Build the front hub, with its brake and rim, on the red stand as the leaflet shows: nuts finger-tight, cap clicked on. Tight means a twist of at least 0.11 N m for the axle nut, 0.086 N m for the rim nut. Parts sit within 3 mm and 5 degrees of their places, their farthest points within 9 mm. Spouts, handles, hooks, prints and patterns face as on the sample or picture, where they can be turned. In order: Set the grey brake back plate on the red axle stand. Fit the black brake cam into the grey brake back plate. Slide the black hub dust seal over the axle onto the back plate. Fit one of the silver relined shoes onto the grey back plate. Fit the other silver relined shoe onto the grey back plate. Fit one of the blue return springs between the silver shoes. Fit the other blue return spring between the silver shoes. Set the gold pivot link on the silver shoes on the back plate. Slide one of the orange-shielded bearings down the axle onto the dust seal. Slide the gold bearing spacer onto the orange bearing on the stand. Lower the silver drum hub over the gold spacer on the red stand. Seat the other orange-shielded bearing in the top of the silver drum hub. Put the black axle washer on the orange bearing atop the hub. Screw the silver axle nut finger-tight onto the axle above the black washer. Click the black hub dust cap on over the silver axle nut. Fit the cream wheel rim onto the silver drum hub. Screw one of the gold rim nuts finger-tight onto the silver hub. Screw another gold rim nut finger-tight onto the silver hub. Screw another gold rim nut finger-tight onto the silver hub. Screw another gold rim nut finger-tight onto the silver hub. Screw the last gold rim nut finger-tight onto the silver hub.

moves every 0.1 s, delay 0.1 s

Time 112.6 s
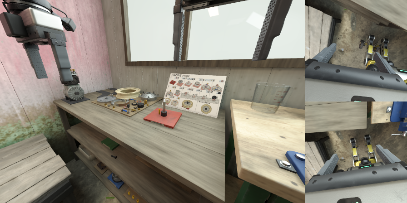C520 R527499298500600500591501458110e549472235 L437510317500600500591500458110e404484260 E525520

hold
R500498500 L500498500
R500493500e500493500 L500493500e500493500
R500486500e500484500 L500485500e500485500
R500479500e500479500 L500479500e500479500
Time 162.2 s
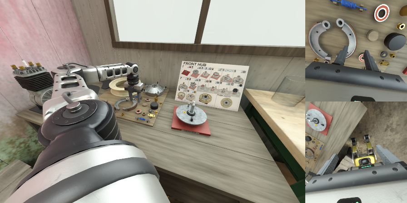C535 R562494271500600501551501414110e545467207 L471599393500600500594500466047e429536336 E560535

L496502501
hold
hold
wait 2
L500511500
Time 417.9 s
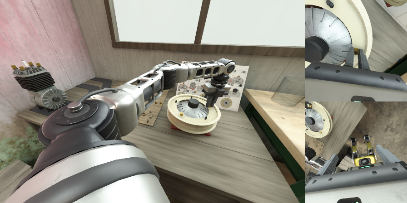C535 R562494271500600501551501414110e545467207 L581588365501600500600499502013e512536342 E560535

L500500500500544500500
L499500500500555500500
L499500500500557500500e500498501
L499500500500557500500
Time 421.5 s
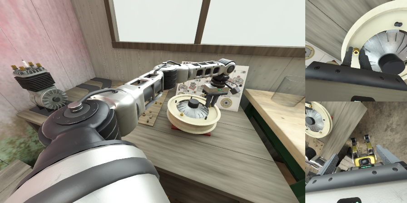C535 R562494271500600501551501414110e545467207 L581588365501600500403501476021e512536342 E560535

L500500500499443500500
L500501500500447500500
L500500500500466500500
L500500500500487500500
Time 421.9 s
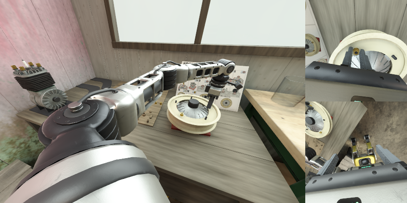C535 R562494271500600501551501414110e545466207 L581589365501600500448500415021e512536342 E560535

hold
L500500500500500500479
L500500499
hold
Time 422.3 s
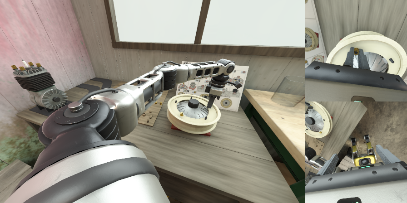C535 R562494271500600501551501414110e545466207 L581589365501600500452500412013e512536342 E560535

hold
L500500500500504500500
L500500500500521500500
L500500500500539500500e500497500
L500500500500548500500
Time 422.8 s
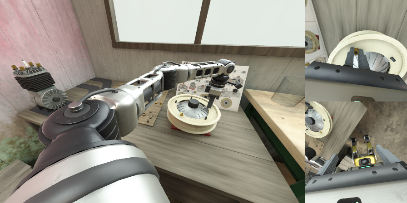C535 R562494271500600501551501414110e545466207 L581589365501600500442500419013e512536342 E560535

L500500500500549500500
L500500500501550500500
L500500500501550500500
L500500500500550500500
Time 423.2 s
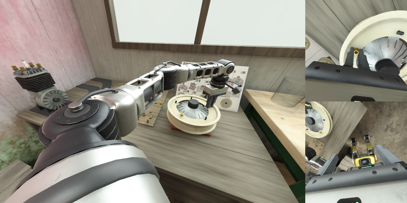C535 R562495271500600501551501414110e545466206 L581589365501600500403500477013e512536342 E560535

L500500500500547500500e499497501
L499500500501530500500
L499500500501512500500
hold
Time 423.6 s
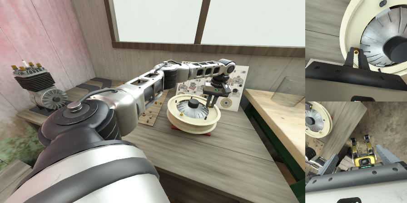C535 R562494271500600501551501414110e545467207 L581588365500600500407500536013e512535342 E560535

hold
L500502501
L501504501500500500510
L501504501500500500508
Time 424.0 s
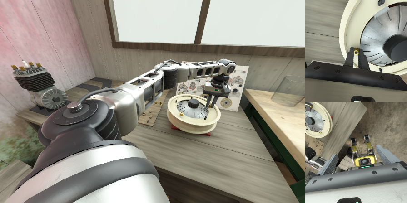C535 R562494271500600501551501414110e545467207 L581589365500600500408500538013e513535342 E560535

hold
hold
L500499501
L500492501
L499482501500500499511
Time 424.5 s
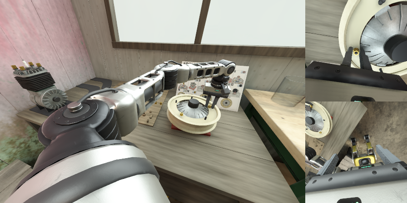C535 R562494271500600501551501414110e545467207 L581589365500600500408500539021e513536342 E560535

L494475504500497499500
L485473508500493500500
L473473515500488500500
L463474521500484500500
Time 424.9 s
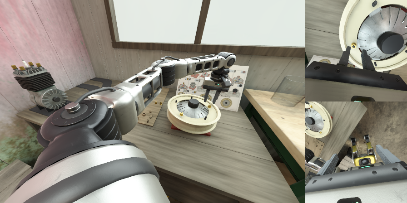C535 R562494271500600501551501414110e545467207 L578580367501600500406501534032e510532343 E560535

L457481525500481500500
L456491525500480501500
L456500525500481501500e465499510
L457506524500481501500e464500507
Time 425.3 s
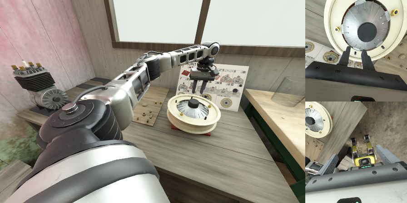C535 R562494271500600501551501414110e545467207 L561572376501600500400501509032e495530349 E560535

L456510524500481500500
L456513524500481500500
L457518525500481500500
L458523524500481501500
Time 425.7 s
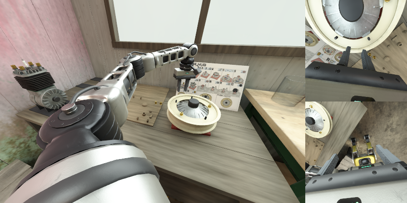C535 R562494271500600501551501414110e545467207 L542575387500600501402500481032e480531351 E560535

L461530522500483501500
L464537520500485500500
L469540517500486500500
L473539515500488500500
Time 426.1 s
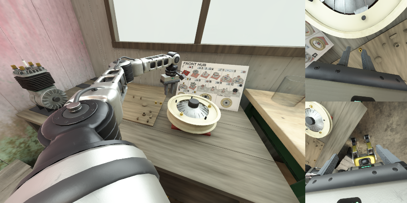C535 R562494271500600501551501414110e545467207 L526588396500600500410500456032e469535352 E560535

L481532511500491500500
L487522508500494500500
L494511503
L498503501
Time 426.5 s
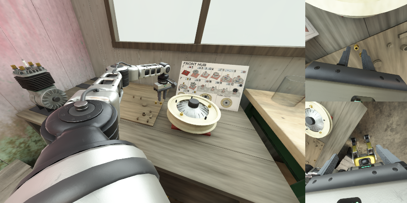C535 R562494271500600501551501414110e545467207 L517602401500600500417500444032e466539351 E560535

L500500500
hold
L500501500
L500508500500501500500
L501516499
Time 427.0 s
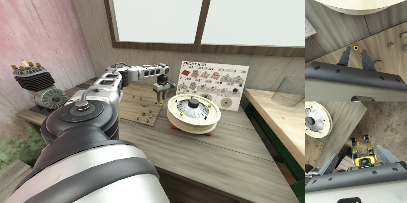C535 R562494271500600501551501414110e545467207 L516603402500600500417500444032e465540351 E560535

L501518500e505502501
L500515500
L500508500
hold
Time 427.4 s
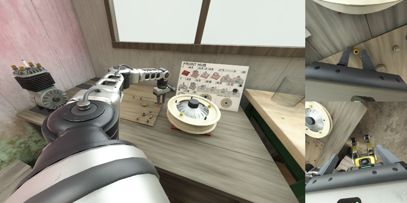C535 R562494271500600501551501414110e545466207 L516610402500600500417500444032e467541351 E560535

L500500500
L500500500500500500468
hold
hold
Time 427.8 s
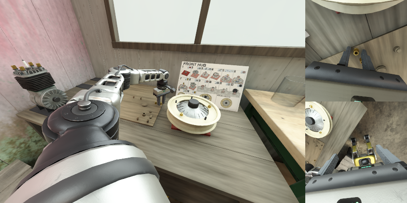C535 R562494271500600501551501414110e545466207 L516610401500600500417500444017e467541351 E560535

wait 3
L499499500
L500492500
L501484500
L504476496500497500500
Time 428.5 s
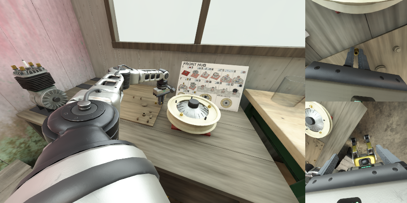C535 R562494271500600501551501414110e545466207 L516609401500600500417500444013e466541351 E560535

L506471491500492500500
L511466486500487500500
L514464482500483500500
L516464480500481500500
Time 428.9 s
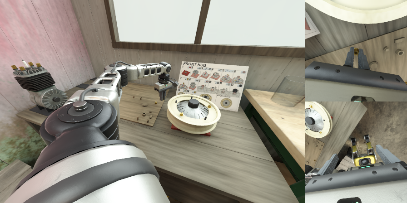C535 R562494271500600500551501414110e545466207 L519597398500600500423500436013e464538351 E560535

L516466480499481500500
L516471480499481500500
L516477480500481500500
L516484479500481500500
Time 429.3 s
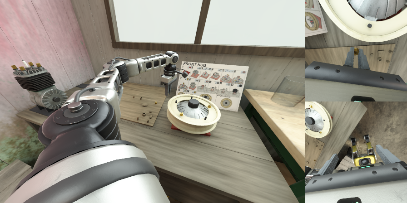C535 R562494271500600500551501414110e545466207 L526583390500600500444500417013e465535351 E560535

L516489479500481500500e507493500
L516493480500481500500
L515496481500481500500
L512502484499484500500
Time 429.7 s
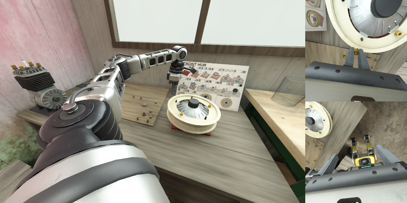C535 R562494271500600500551500414110e545467207 L532577382500600501466500406013e467532351 E560535

L509507488499489500500
L505506494500494500500
L501503498500498500500
hold
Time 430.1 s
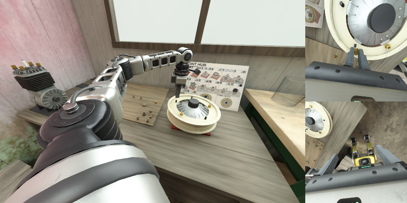C535 R562494271500600501551501414110e545467207 L536579376499600500486500401013e469533352 E560535

hold
L500501502
L500503504500500499500
L500507503
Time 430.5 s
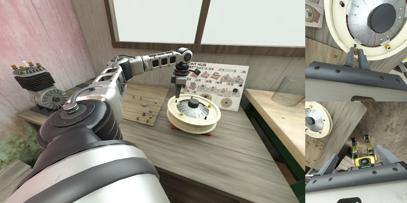C535 R562494271500600501551501414110e545467207 L536579376499600500486500401013e469533352 E560535

L500510501
L500512500
L500512500
L500512500
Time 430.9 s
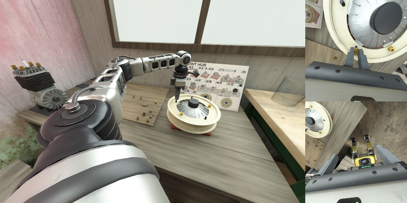C535 R562494271500600501551501414110e545467207 L536583377500600500486500401013e469534352 E560535

L500511500500504500500
L500508500500523500500
L500503500500543500500
L499501500500553500500
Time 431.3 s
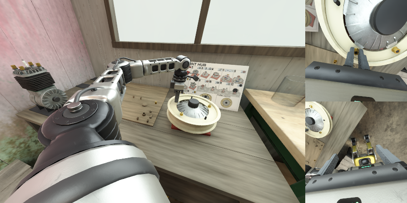C535 R562494271500600501551501414110e545467207 L536587377500600500473500404013e469535352 E560535

L499500500500556500500
L499500500500556500500e499498501
L500500501500556500500
L500500501501556500500
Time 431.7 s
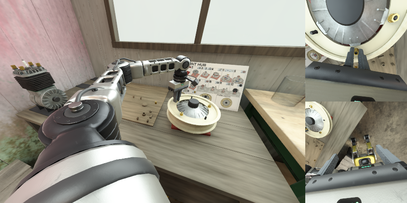C535 R562494271500600500551501414110e545467207 L536587376500600500412500452013e469536352 E560535

L500500501501556500500
L500500500500555500500
L500500500500555500500e499497500
Re499501501 L500500500500556500500
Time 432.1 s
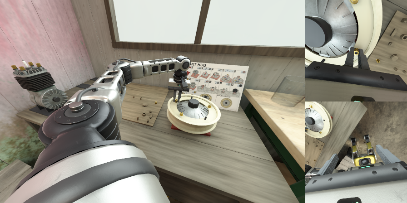C535 R562494271500600501551501414110e545467207 L536587377500600500405500531013e469536352 E560535

L500499500500553500500
L500499500500533500500
L500499500500512500500
hold
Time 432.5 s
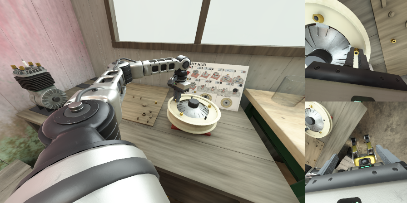C535 R562494271500600501551501414110e545467207 L536587376500600500446500584013e469536351 E560535

hold
L500499500500500500510
L500499500500500500508
L500500500500496500500
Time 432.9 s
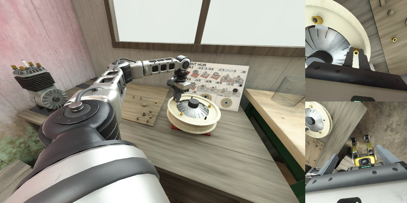C535 R562494271500600501551501414110e545467207 L536587377500600500447500585023e469536351 E560535

L500501500500477500500e499498501
L500501500500456500500
L500500500500445500500
L500500500500443500500
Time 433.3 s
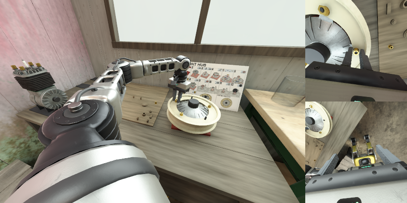C535 R562494271500600500551500414110e545467207 L536587377500600500423500564021e469535352 E560535

L500500500500443500500e500498501
L500500500500443500500
L500499500500443500500
L500500500500443500500
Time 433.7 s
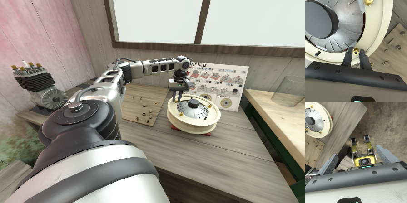C535 R562494271500600501551501414110e545466207 L536587377500600500401500486021e469536352 E560535

L500500500500443500500e499499500
L500500500500443500500
L500500500500442500500
L500500500500442500500
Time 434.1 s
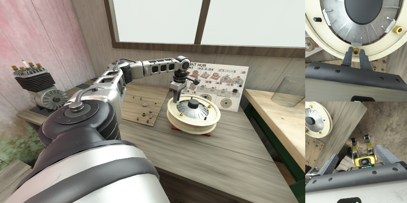C535 R562495271500600501551501414110e545466207 L536588377500600500444500417021e469536352 E560535

Re500501500 L500500500500443500500e499498500
L500500500500443499500
L500499500500443499500
L500500500499443500500
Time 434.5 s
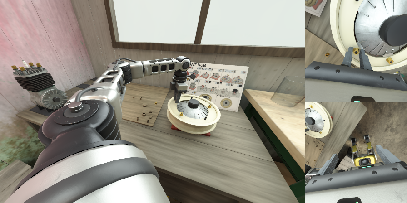C535 R562494271500600501551501414110e545466207 L536587377500600500525500403021e469536352 E560535

L500500500499443500500
L500500500500443500500e499498501
L500500500500443500500
L500500500500446500500
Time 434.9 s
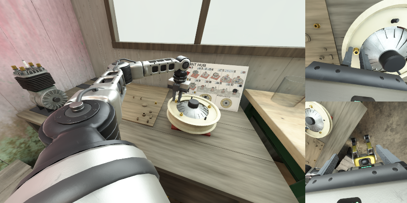C535 R562494271500600501551501414110e545466207 L536587377500600500588500453021e469536352 E560535

L500500500500466500500
L500500500500487500500
hold
L500500500500500500479
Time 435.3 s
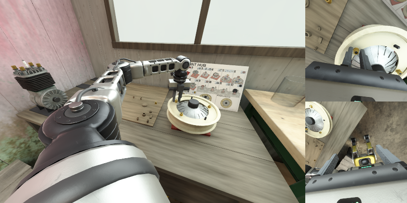C535 R562494271500600501551501414110e545466207 L536587377500600500600500503021e469536352 E560535

hold
hold
hold
L500500500500504500500
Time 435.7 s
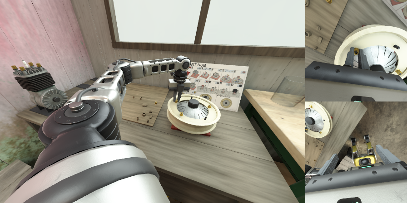C535 R562494271500600501551501414110e545466207 L536587377500600500600500503013e469536352 E560535

L500500500500523500500
L500500500500544500500
Re500501500 L500500500500555500500e499497500
L500500500500557500500
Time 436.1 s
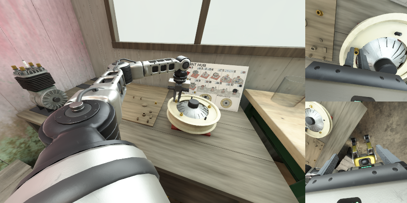C535 R562494271500600501551501414110e545466207 L536587377500600500592500461013e469536352 E560535

L500500500500557500500
L500500500500557500500
L500500500500557500500
L500500500500557500500
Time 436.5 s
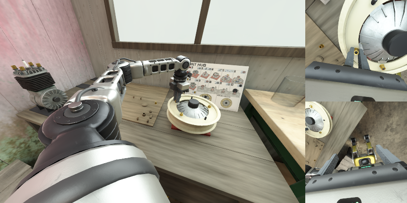C535 R562494271500600501551501414110e545466207 L536587377500600500543500410013e469536352 E560535

Re500501500 L500500500500557500500e499497500
L500500500500557500500
L500500500500557500500
L500500500501557500500
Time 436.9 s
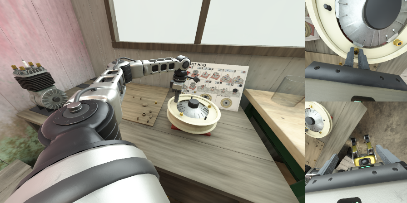C535 R562494271500600501551501414110e545466207 L536587377500600500452500412013e469535352 E560535

L500500500501557500500
L500500500500557500500
L500500500500557500500e499499501
L500500500500558500500
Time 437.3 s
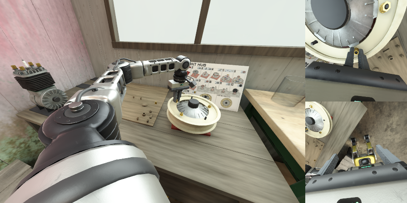C535 R562494271500600501551501414110e545466207 L536587377500600500403500476013e469536352 E560535

L500500500500558500500
L500500500500557500500
L500500500500557500500e499498501
L500500500500553500500
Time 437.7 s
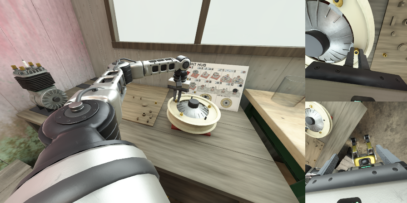C535 R562494271500600501551501414110e545467207 L536587377500600500417500556013e469536352 E560535

L500500500500534500500
hold
hold
hold
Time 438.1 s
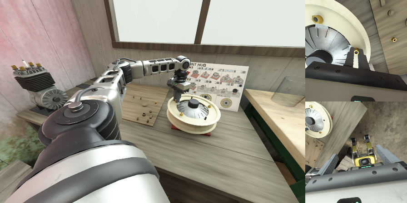C535 R562494271500600501551501414110e545466207 L536587377500600500446500584013e469536352 E560535

L500500500500500500510
L500500500500500500508
hold
hold
L500500500500488500500
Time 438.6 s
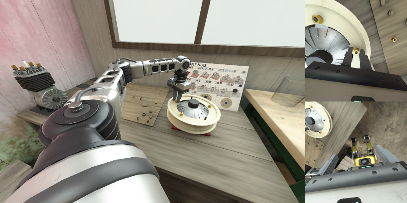C535 R562494271500600501551501414110e545466207 L536587377500600500446500584021e469536352 E560535

L500500500500465500500
L500500500500449500500
L500500500500444500500e498498500
L500500500500443500500
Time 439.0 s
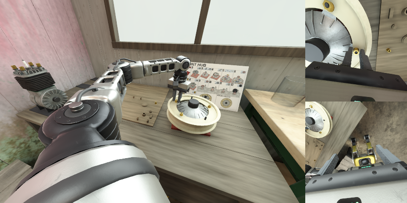C535 R562494271500600501551501414110e545466207 L536587377500600500416500554021e469536352 E560535

L500500500500443500500
L500500500500443500500
L500500500500442500500
Re500501500 L500500500500442500500e499498500
